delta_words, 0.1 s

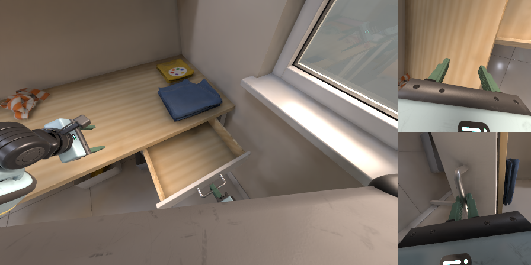R 62 615 138, -44 40 81, -20 -92 35, 12. L -364 389 255, -4 79 61, 41 57 -72, 68. Base. Head -6 54. Camera 1302, 0 81 58, 100 0 0

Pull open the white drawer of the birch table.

R right 7 down 1 near 13 tipaway 0 close 12 L up 1 near 1
